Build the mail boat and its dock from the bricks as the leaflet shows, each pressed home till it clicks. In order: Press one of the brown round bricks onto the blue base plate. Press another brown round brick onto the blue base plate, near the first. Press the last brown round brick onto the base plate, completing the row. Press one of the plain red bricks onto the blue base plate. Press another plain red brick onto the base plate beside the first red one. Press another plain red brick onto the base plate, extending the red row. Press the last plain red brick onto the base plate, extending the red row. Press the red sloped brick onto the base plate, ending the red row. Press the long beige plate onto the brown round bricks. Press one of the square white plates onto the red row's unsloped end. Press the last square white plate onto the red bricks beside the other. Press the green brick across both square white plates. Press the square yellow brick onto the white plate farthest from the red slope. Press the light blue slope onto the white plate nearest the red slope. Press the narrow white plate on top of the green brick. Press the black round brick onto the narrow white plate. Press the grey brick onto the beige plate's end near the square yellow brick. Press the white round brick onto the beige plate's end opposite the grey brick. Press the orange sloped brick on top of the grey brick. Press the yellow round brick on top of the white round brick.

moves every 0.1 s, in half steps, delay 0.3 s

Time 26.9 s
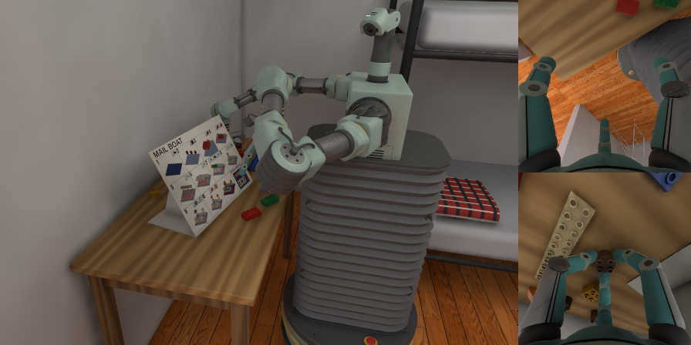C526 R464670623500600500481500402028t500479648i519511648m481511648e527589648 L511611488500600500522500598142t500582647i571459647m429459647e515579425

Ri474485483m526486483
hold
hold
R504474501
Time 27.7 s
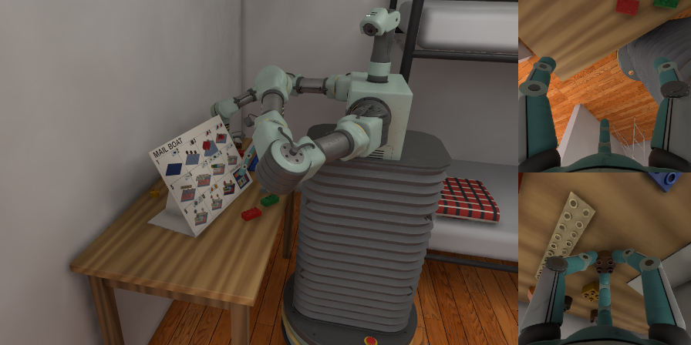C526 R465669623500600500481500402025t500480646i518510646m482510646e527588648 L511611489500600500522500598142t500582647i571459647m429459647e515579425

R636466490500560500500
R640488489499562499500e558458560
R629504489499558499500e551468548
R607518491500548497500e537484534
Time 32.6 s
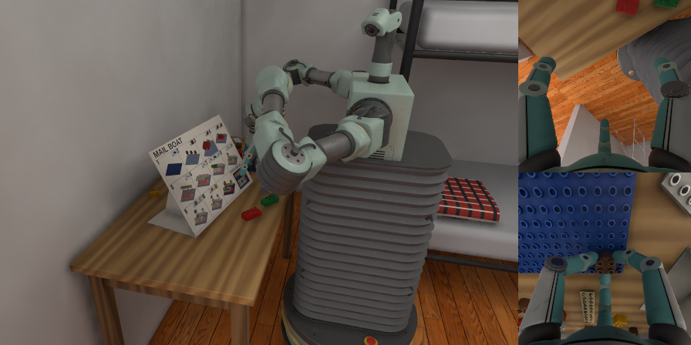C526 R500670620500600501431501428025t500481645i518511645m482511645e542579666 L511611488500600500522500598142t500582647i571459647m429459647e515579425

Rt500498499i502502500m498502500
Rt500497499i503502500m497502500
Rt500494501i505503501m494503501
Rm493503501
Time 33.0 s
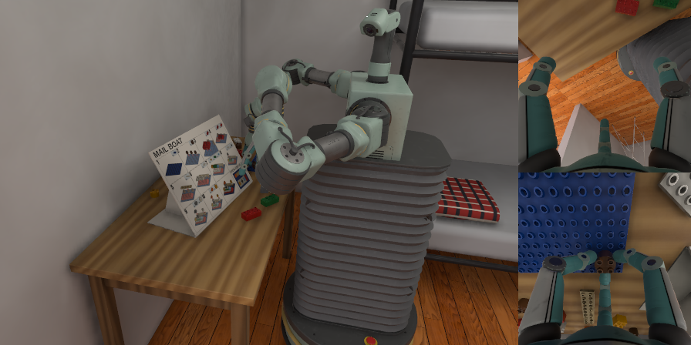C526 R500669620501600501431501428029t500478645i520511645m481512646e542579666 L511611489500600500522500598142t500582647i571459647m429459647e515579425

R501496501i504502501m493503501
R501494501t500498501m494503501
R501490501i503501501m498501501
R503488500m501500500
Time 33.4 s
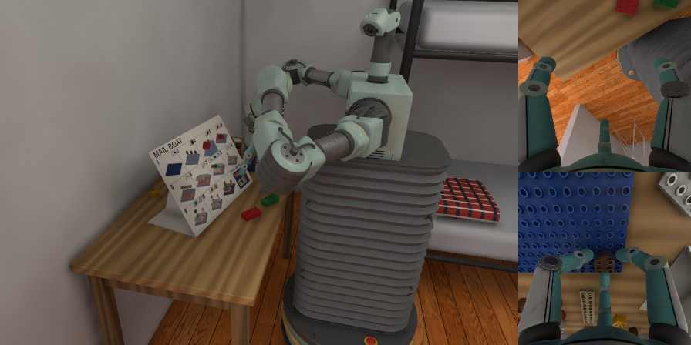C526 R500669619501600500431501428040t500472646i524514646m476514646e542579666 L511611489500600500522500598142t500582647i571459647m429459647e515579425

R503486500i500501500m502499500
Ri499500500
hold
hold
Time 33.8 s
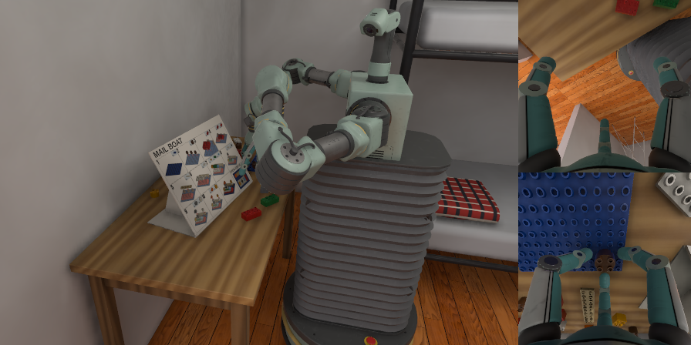C526 R500668620501600500431501428045t500471647i527515647m473516647e542578666 L511611489500600500522500598142t500582647i571459647m429459647e515579425

hold
R503486500
R503472500
R503462500
R501462501t500504500i496497500m504498500
R501472501t500505500i495497500m504497500
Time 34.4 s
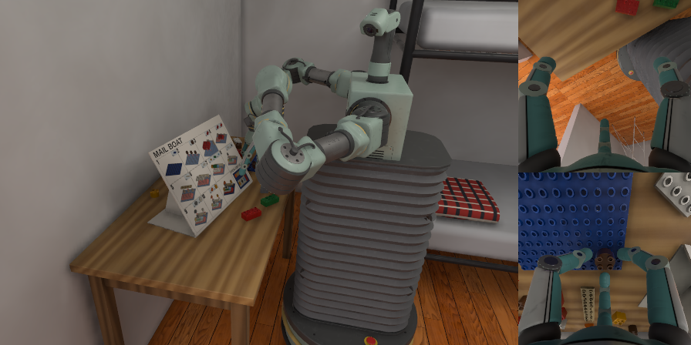C526 R500667620501600500431501428043t500471647i526515647m474515647e542577666 L511611489500600500522500598142t500582647i571459647m429459647e515579425

R506484503499500501500t500505500i495497500m504497500
Rt500505500i495497500m504497500
Rt500505500i495497500m504498500
Rt500505500i495497500m505498500
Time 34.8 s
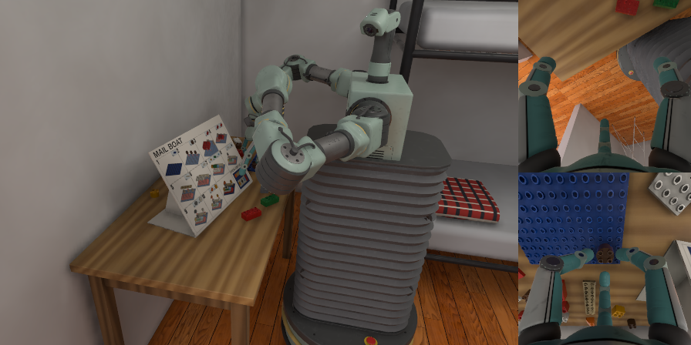C526 R500662620501600500431501428037t500474647i523513647m477514647e543574667 L511611489500600500522500598142t500582647i571459647m429459647e515579425

R501498501t500505500i495497500m505498500
Rt500505500i495497500m505497500
Rt500505500i495497500m505497500
Rt500505500i495497500m505497500
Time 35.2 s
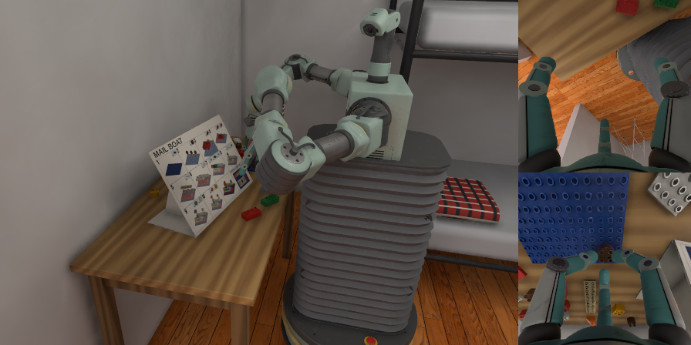C526 R501661620501600500431500428025t500480647i517510647m481511647e544574667 L511611489500600500522500598142t500582647i571459647m429459647e515579425

Rt500505500i495497500m505497500
Rt500504500m505497500
Rt500505498i493496496m506496497
Rt500501500i499500500m502499500
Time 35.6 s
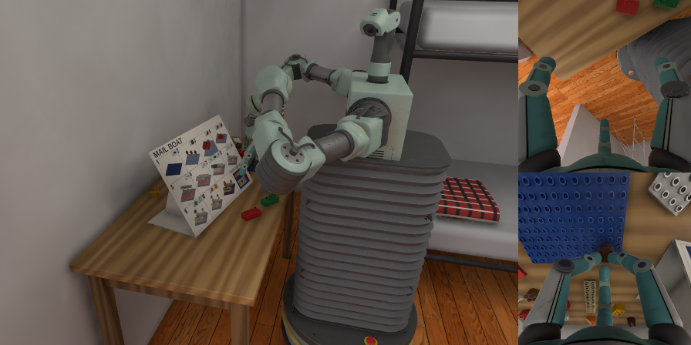C526 R500661620501600500431500428012t500487647i511507647m487508647e544574667 L511611489500600500522500598142t500582647i571459647m429459647e515579425

Ri501501500
hold
Ri501500500
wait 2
R503504500501500501500
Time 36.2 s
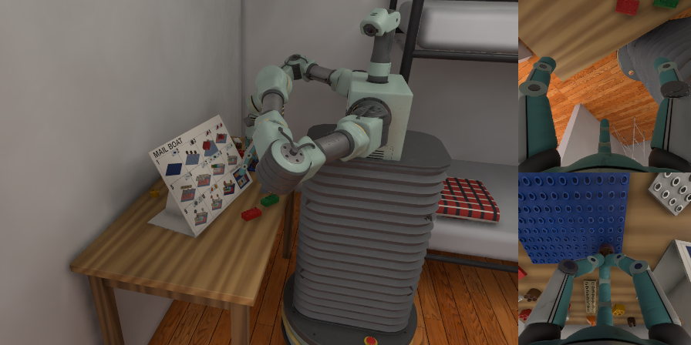C526 R500661620501600500431500428003t500490647i508505646m492505647e544574667 L511611489500600500522500598142t500582647i571459647m429459647e515579425

R503512500
R503518500
R503518500
R501514501
R504512501
R504510501
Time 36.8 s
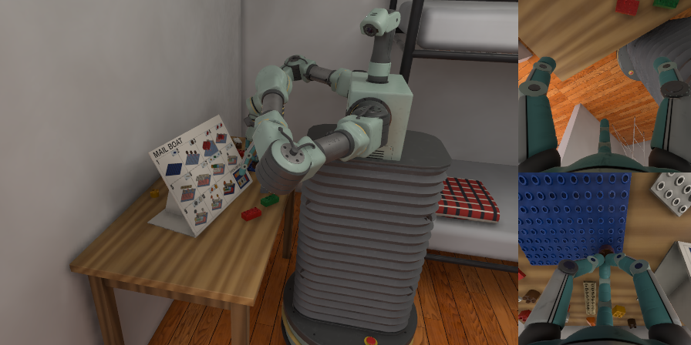C526 R500663620500600501431501428003t500490647i508505646m492505647e544575667 L511611489500600500522500598142t500582647i571459647m429459647e515579425

R506512503
Rm499500500
hold
hold
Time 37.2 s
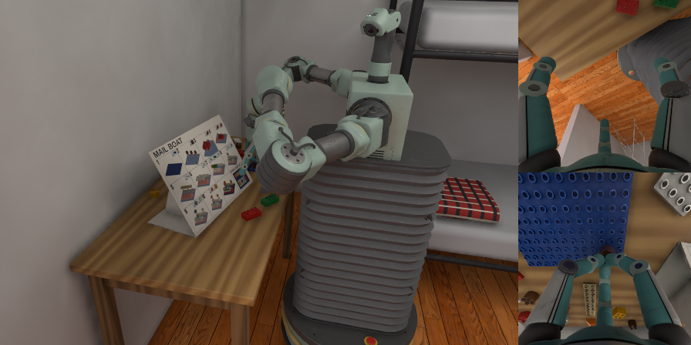C526 R500664620500600501431500428002t500491646i508505646m492505646e544576667 L511611488500600500522500598142t500582647i571459647m429459647e515579425

R503506500
R501502499
R501498499t500498501
R501494499m498500501
R501486499499500501500
R501478499t500494501i504503500m494503501
R503466500t500491500i507504500m493504500
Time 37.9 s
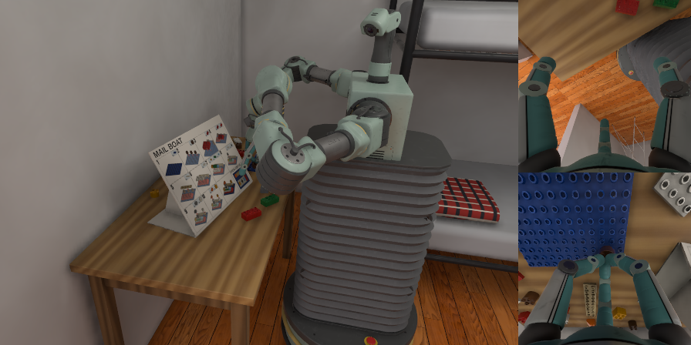C526 R500664620500600501431501428002t500491646i508505646m492505646e543576667 L511611489500600500522500598142t500582647i571459647m429459647e515579425

R503460500t500493500
R503466500
R503476500i502501500
hold
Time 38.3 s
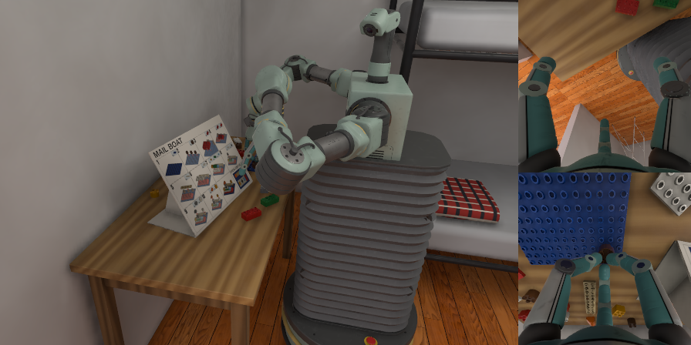C526 R500662620500600500431500428012t500485647i511506646m488507647e544574667 L511611489500600500522500598142t500582647i571459647m429459647e515579425

hold
hold
hold
R497480509t500492500i507504500m493504500
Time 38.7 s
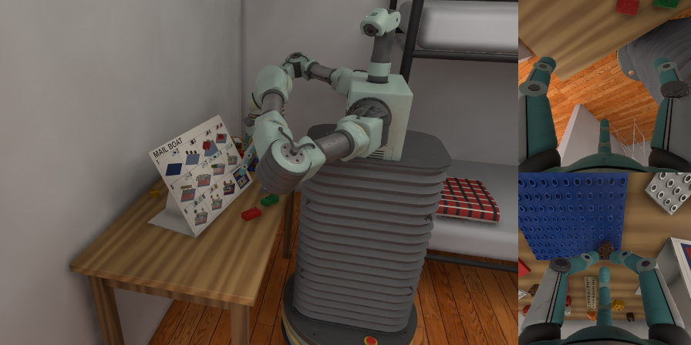C526 R501658620500600500431500428020t500482647i515509646m484509647e545571668 L511611489500600500522500598142t500582647i571459647m429459647e515579425

R493464521t500488500i511507500m489507500
R482456550500498500500
R472460579500496500500
R458474611500494500500
R450486636500492500500
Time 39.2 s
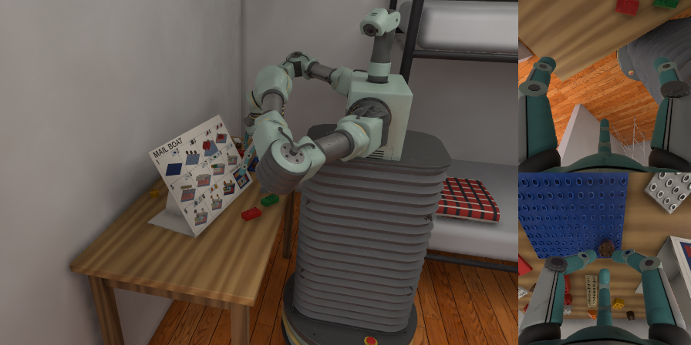C526 R500656621500600500431500428033t500475647i521512646m479512647e546570668 L511611489500600500522500598142t500582647i571459647m429459647e515579425

R446496649500492500500
R445500653500492500500
R447502648500492500500
R450504636501492501500
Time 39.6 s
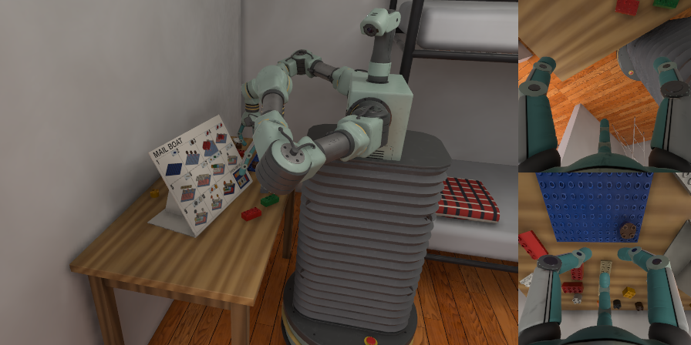C526 R494651635500600500433500426045t500470647i526516646m474515647e551570672 L511611489500600500522500598142t500582647i571459647m429459647e515579425

R457508621501492501500
R463512604501494501500
R471520587
R476524567501496501500
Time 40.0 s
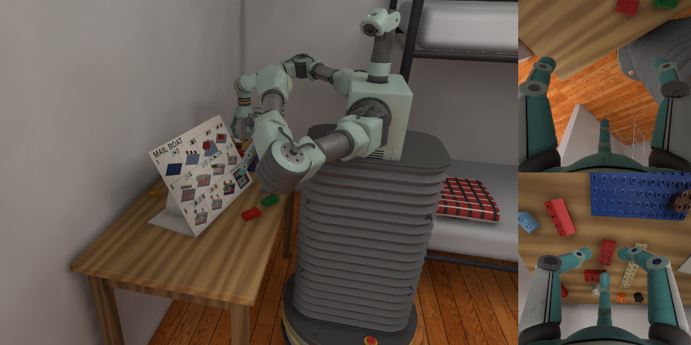C526 R485652659500600499436500423045t500470647i526516646m473515647e552574673 L511611489500600500522500598142t500582647i571459647m429459647e515579425

R485528544
R492526526e480520486
R497518511e483508489
Re489504492
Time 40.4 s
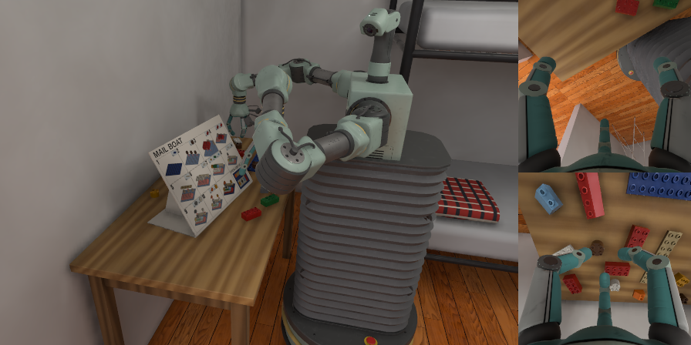C526 R480654674500600499438500421045t500470647i526516646m473515647e549579671 L511611489500600500522500598142t500582647i571459647m429459647e515579425

hold
hold
hold
hold
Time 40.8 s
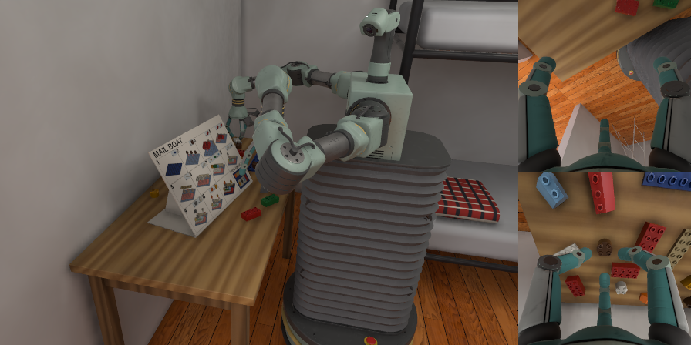C526 R478658677500600500439500421045t500470647i526516646m473515647e547581670 L511611489500600500522500598142t500582647i571459647m429459647e515579425

R504516499
R504534499501498499500
R504550499
R503552497
R503544500
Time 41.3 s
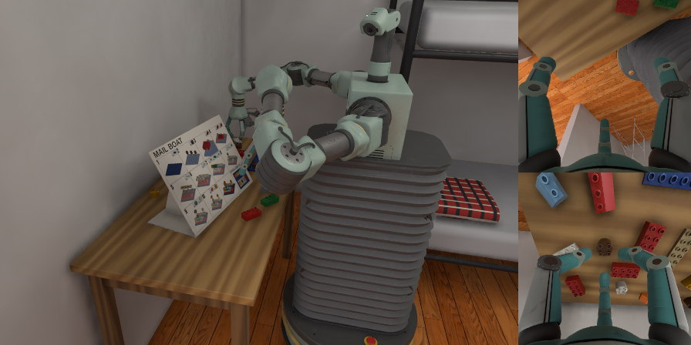C526 R478659677500600500439500421045t500470647i526516646m473515647e547581670 L511611489500600500522500598142t500582647i571459647m429459647e515579425

R503534500
R503520500
hold
hold
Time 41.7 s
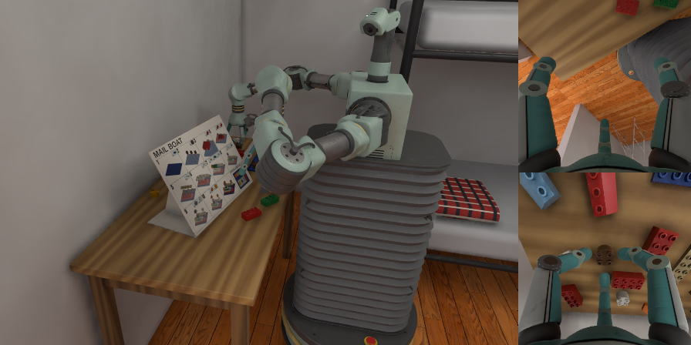C526 R479667677501600500440501420045t500470647i526516646m473515647e545586669 L511611489500600500522500598142t500582647i571459647m429459647e515579425

Rt500505500i497498500m504498500
Rt500513500i490494500m510494500
Rt500513500i490494500m510494500
Rt500506500i491494500m509494500
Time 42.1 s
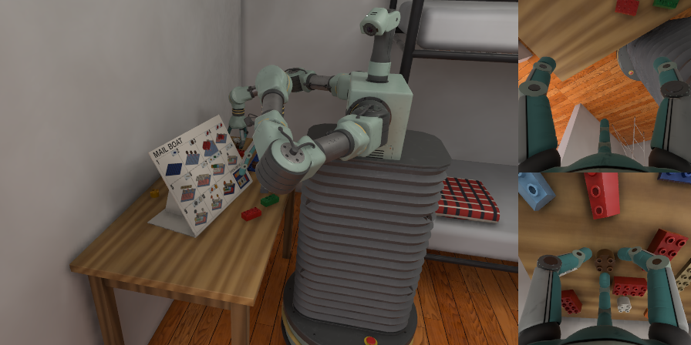C526 R479670677501600500440501420045t500470647i526516646m473515647e545588668 L511611489500600500522500598142t500582647i571459647m429459647e515579425

Rt500505498i495497498m505497498
Rt500514493i484491491m516491491
Rt500522488i475486484m525486483
Ri475485483m526485483
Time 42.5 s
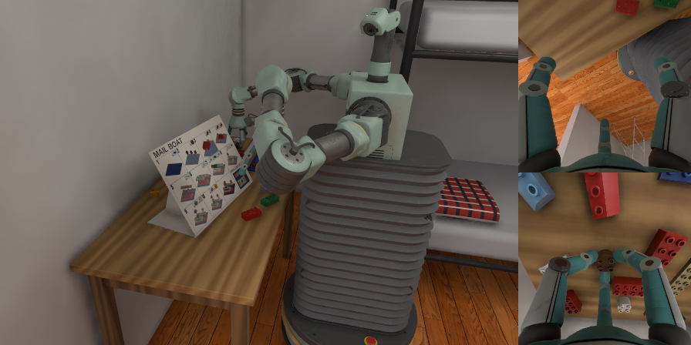C526 R479670677500600501440501420028t500480648i520512648m480511648e545588668 L511611489500600500522500598142t500582647i571459647m429459647e515579425

Rt500522487i473484481m528484481
Rt500522487i472484481
Rm529484481
Rt500522488
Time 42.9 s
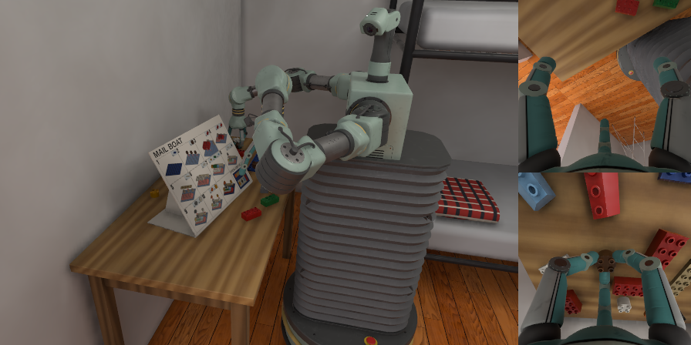C526 R479670677501600500440501420025t500482646i519511646m481511647e545588668 L511611489500600500522500598142t500582647i571459647m429459647e515579425

hold
R501486499
R501468499
R506444491
R515422479499502501500
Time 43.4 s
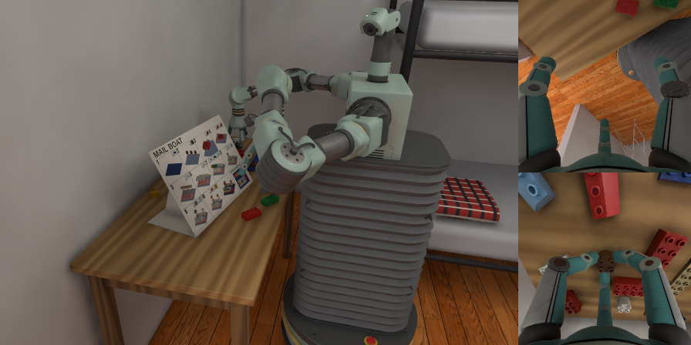C526 R479670677501600501440501420025t500482646i518511646m481511647e545588668 L511611489500600500522500598142t500582647i571459647m429459647e515579425

R532422450499504501500
R553436418500506500500e544440529
R571460388500508500500
R582480371500508500500
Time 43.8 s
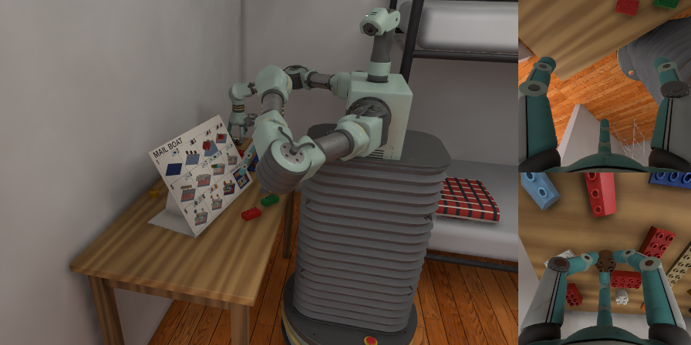C526 R479663676500600501439501420025t500482646i518511646m481511647e547584670 L511611489500600500522500598142t500582647i571459647m429459647e515579425

R582494368499508499500
R580502373499508499500
R570508386499508499500
R563516402
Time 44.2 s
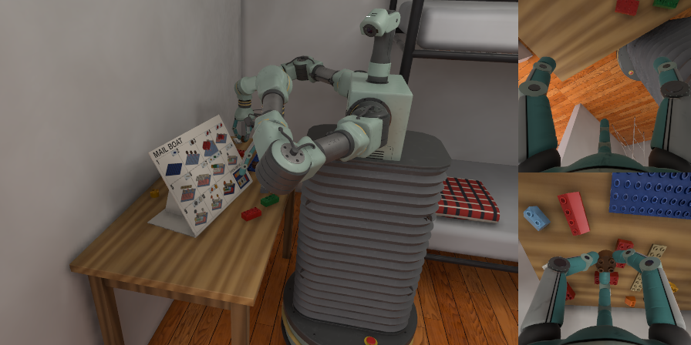C526 R488655662499600501437500423025t500482646i518511646m481511647e555576675 L511611489500600500522500598142t500582647i571459647m429459647e515580425

R550526420497504500500
R538536442497504500500
R524540464
R513538482
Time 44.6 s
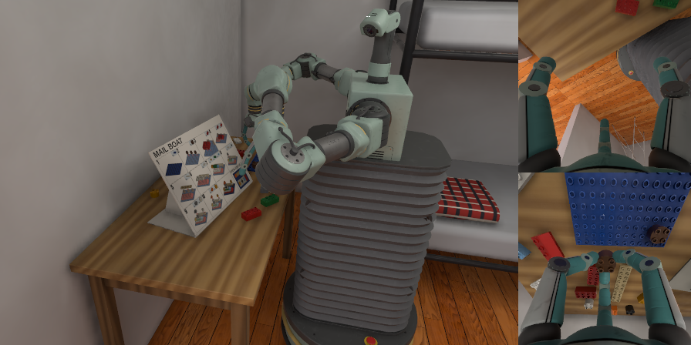C526 R499656643500600501433501425025t500482646i518511646m481511647e557573676 L511611489500600500522500598142t500582647i571459647m429459647e515580425

R506528491
R503516497
R501508499
hold
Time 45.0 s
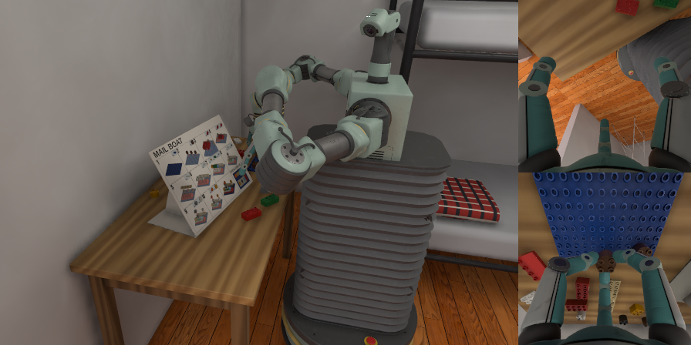C526 R504663636500600500432500427025t500482646i518511646m481511647e555576676 L511611489500600500522500598142t500582647i571459647m429459647e515580425

hold
hold
R501504501t500521489i472484481m530484480
R503508503499498501500
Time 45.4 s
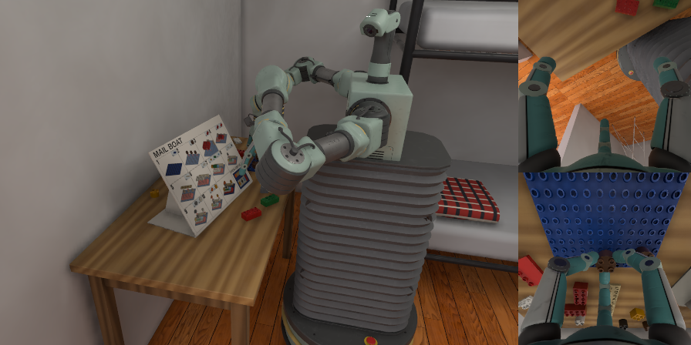C526 R504665635500600500432500427025t500482646i518511646m481511647e555578675 L511611489500600500522500598142t500582647i571459647m429459647e515580425

R503512503
R504510501
R503508500
hold
hold
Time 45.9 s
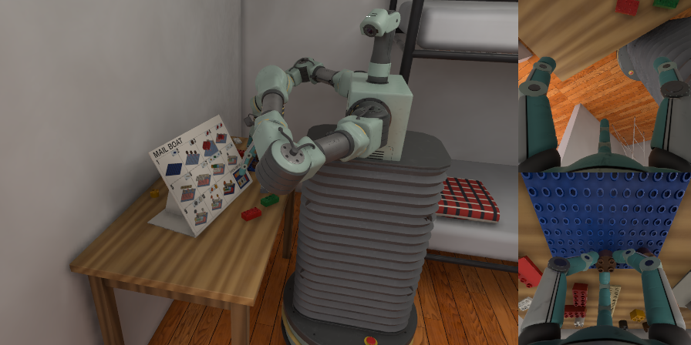C526 R504666635499600499433499426025t500482646i518511646m481511647e555578675 L511611489500600500522500598142t500582647i571459647m429459647e515580425

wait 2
R503506500
R504514501
R506520503
R507524504
